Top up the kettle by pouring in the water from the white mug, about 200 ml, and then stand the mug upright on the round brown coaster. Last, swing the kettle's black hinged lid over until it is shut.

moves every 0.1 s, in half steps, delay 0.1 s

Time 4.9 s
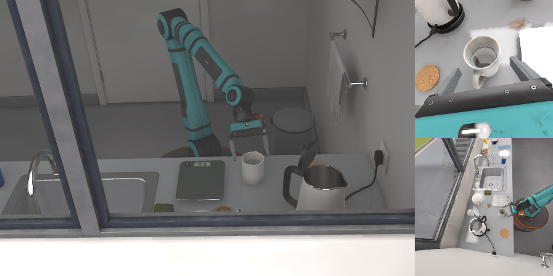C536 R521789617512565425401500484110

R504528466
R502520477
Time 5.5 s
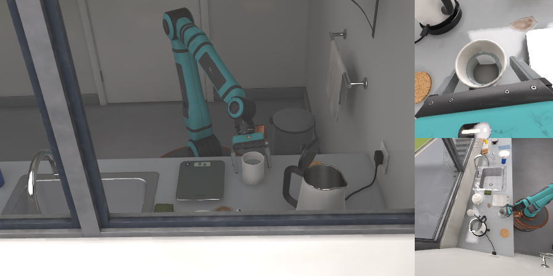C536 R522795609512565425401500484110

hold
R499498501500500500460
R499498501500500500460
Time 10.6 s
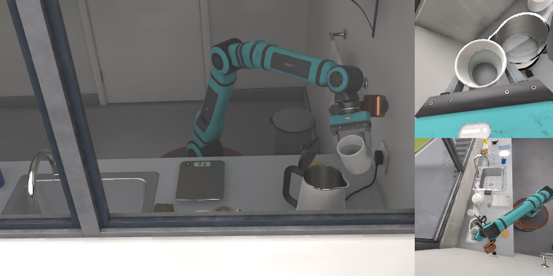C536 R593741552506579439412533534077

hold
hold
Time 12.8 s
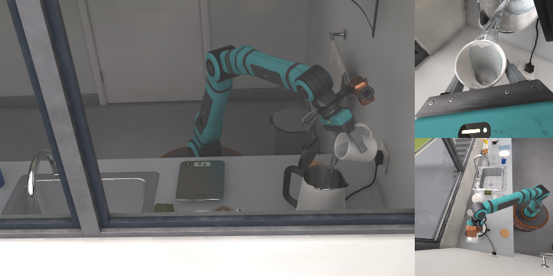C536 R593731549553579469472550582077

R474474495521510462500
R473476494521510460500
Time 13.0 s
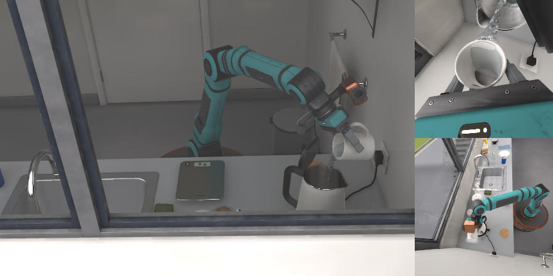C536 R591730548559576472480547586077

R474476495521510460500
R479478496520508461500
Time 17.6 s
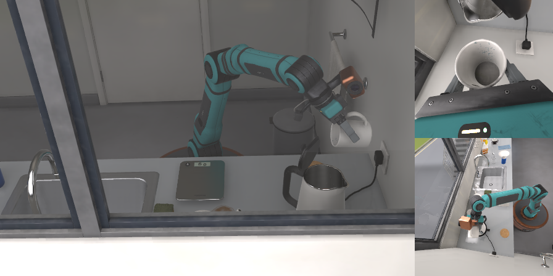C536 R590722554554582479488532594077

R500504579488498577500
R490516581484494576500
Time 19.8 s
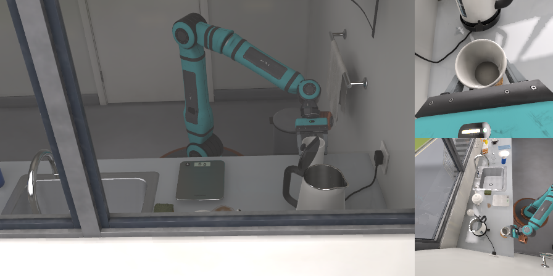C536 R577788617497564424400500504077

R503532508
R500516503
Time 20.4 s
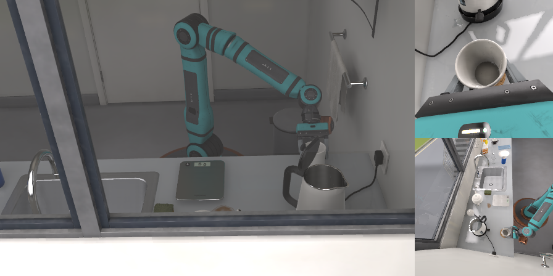C536 R578793618498565424400500503077

hold
hold
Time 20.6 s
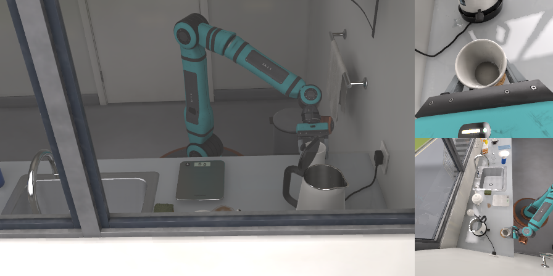C536 R578793619498565424400500503077

R499498501500500500533
hold
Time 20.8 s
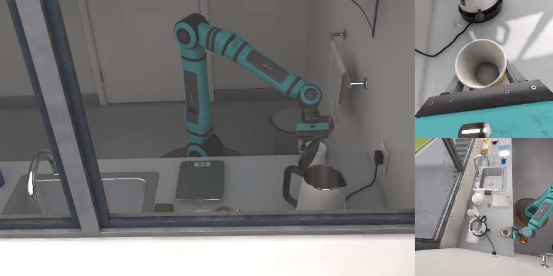C536 R578793619498565424400500503077

hold
hold
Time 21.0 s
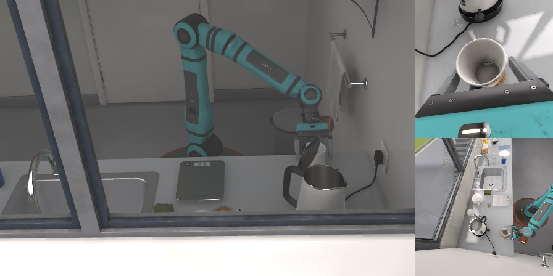C536 R578793619498565424400500503110

hold
hold
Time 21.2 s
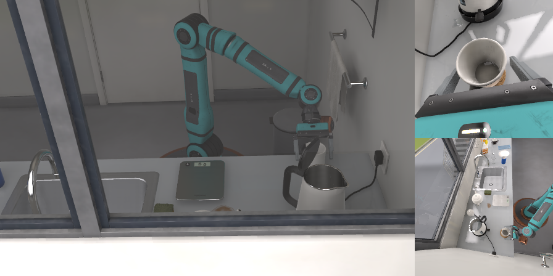C536 R578793619498565424400500503110

hold
R499490507
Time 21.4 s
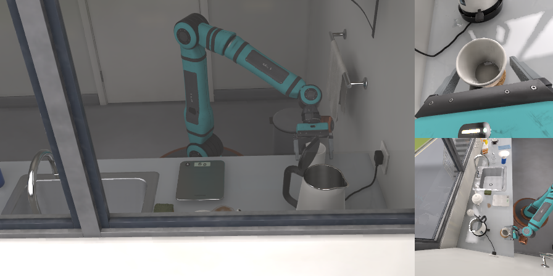C536 R578793619498565424400500503110

R499482516
R500458533
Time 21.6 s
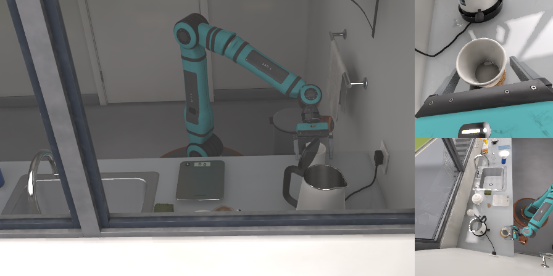C536 R578793619498565424400500503110

R500436547
R500406541499498499500
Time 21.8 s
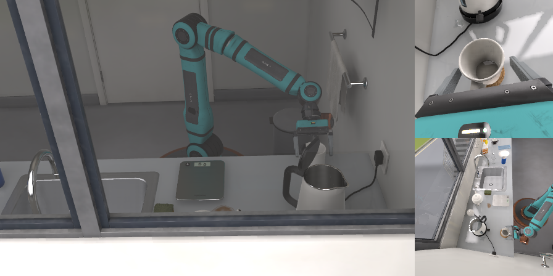C536 R578790621498565424400500503110

R496386521496496496500
R491376475491494495500
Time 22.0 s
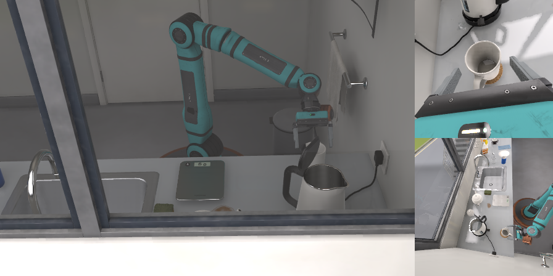C536 R578782625499565424400501502110

R485376428487494493500
R481382389486494492500
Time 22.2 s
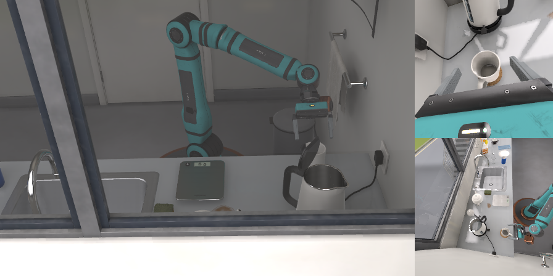C536 R578772623501563422400502501110

R476388368484494493500
R474390358483494495500
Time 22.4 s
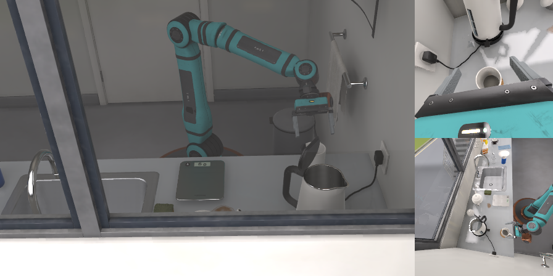C536 R576763614504560420400505499110

R472390357481494496500
R474390358481494496500
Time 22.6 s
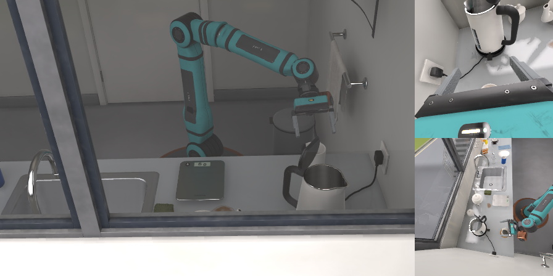C536 R575754602506557418400506497110

R474392361480496498500
R479400373480496498500
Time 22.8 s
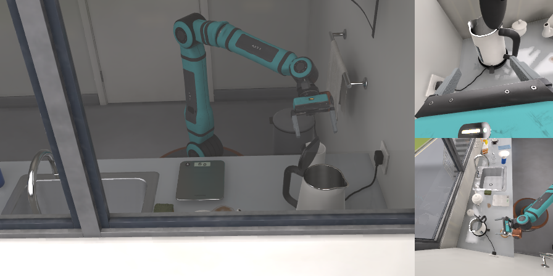C536 R573745591508553415400507495110

R488414390480498498500
R500436418484498499500
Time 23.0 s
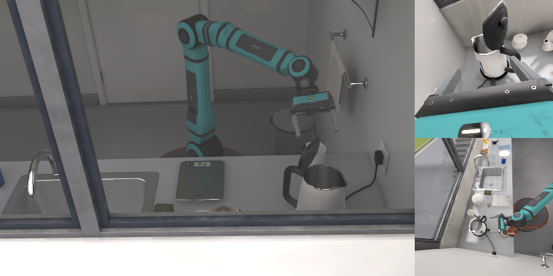C536 R571737580509548413400507493110

R509460443487498499500
R512478467492498500500
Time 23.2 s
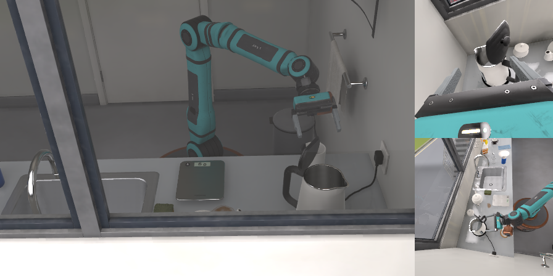C536 R572732573510545411401507493110

R507490484
hold
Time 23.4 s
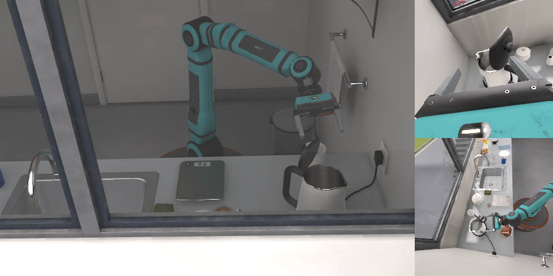C536 R573731570510543410401507492110

hold
hold
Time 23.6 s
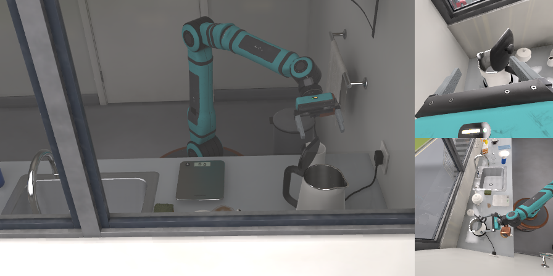C536 R573731570510542410401507492110

R506498497
R512500490
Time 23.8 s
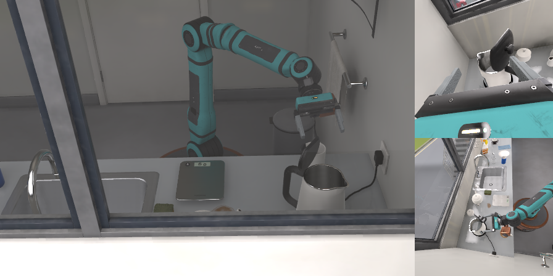C536 R573731570510542410401507492110

R526504478
R537506469
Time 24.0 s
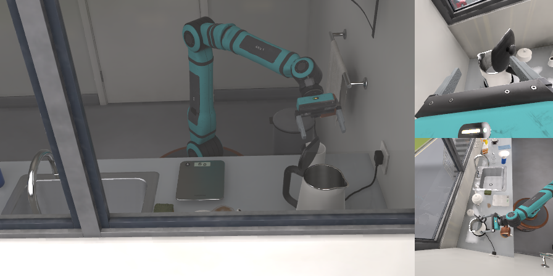C536 R574731569510542410401507492110

R545508463503502500500
R548508463506504500500
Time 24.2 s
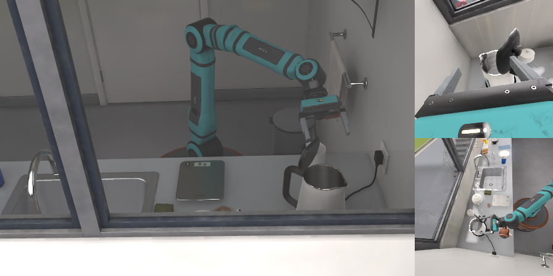C536 R577732566510542410401507492110

R554516457513504501500
R558526453517506502500
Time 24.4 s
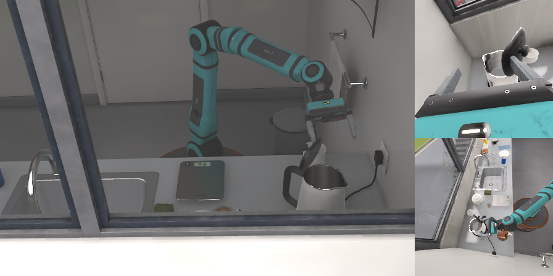C536 R582733563509544411400507493110

R558542450520506502500
R555556453521508501500
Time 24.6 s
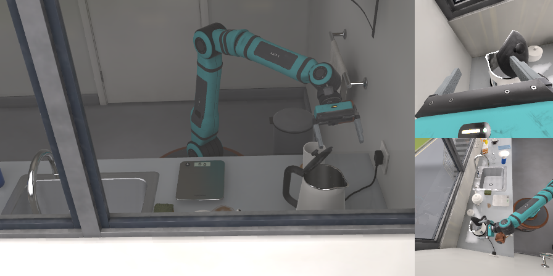C536 R586735559507549413400506495110

R543560463518508501500
R530560473517506499500
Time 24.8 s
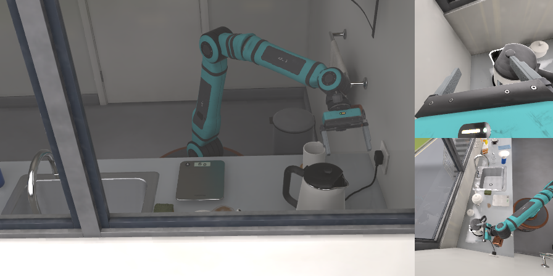C536 R591740555505554416400506498110

R516552485513504501500
R508542491508502500500
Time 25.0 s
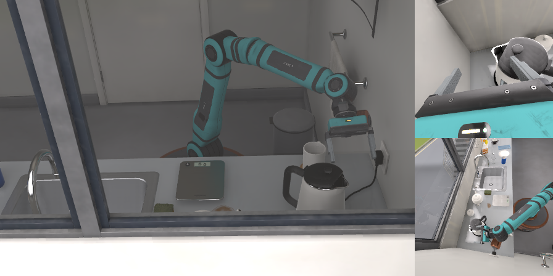C536 R594745553504558419400506500110

R503532497506502500500
R501524499
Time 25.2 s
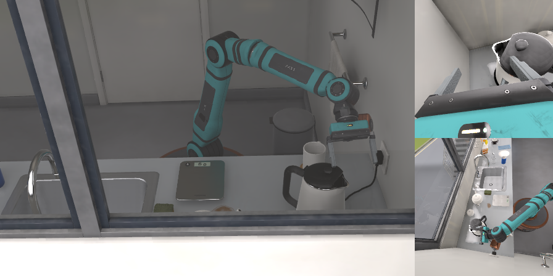C536 R594749552503560420400506501110

R501518499
R501516499
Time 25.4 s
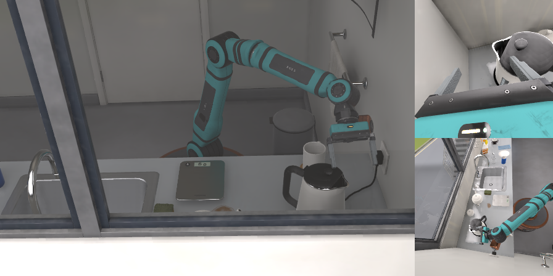C536 R594749552502560420400505501110

R500514497503500497500
hold
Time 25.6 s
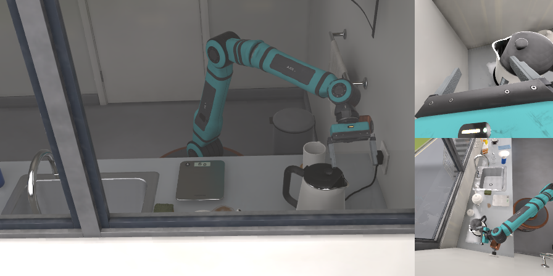C536 R595750552501560420400504501109

hold
R500512497
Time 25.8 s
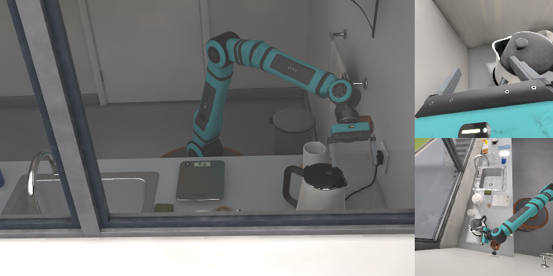C536 R595750552501560420400503501110

R500508497
R500498497
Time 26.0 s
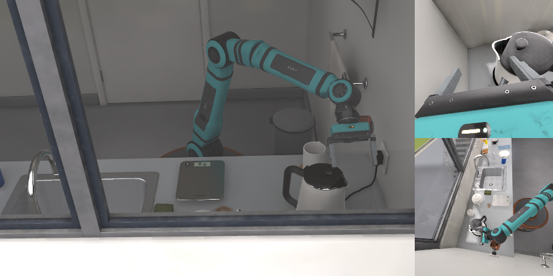C536 R595750552501560420400503501110

R499482499
R496458502
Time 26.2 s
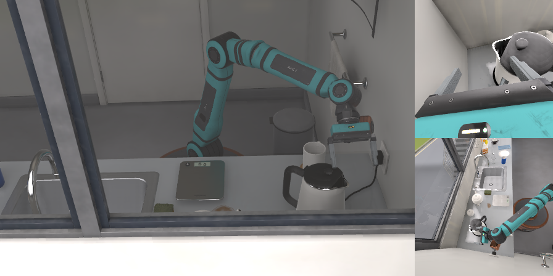C536 R595750552501560420400503501110

R491428513
R482404525
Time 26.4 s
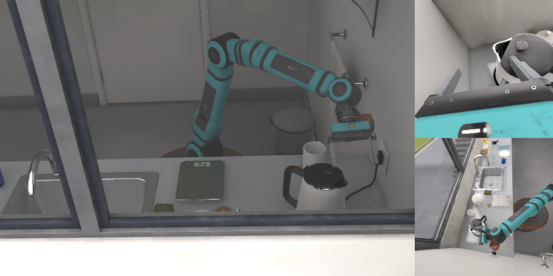C536 R595747552502561421400505501110

R474398539
R464406554
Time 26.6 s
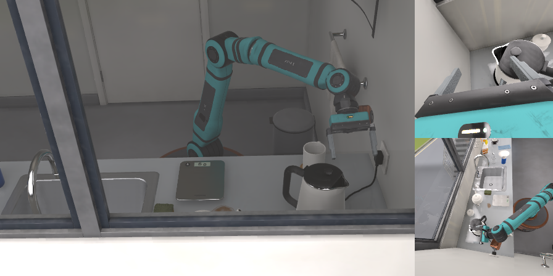C536 R593739554503561421400506501110

R458426565
R454448569
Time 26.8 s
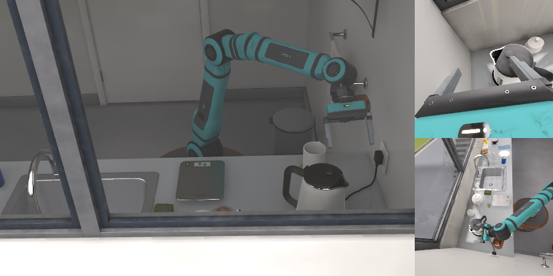C536 R590732558503561421400506501110

R460470561
R469484545
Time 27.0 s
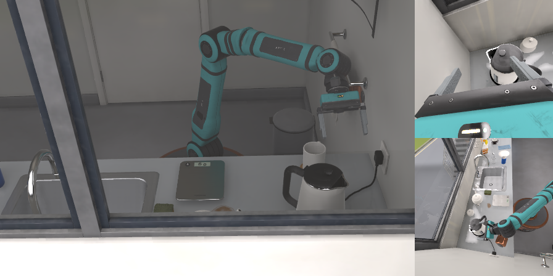C536 R587728564503561421400506501110

R480492530
hold
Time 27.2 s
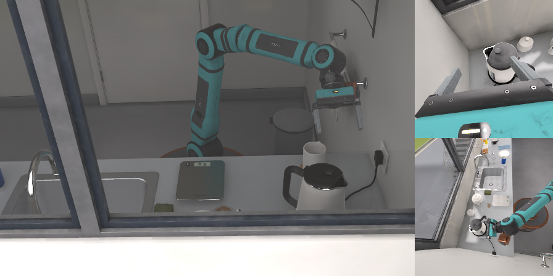C536 R584726567503561421400506501110

hold
hold
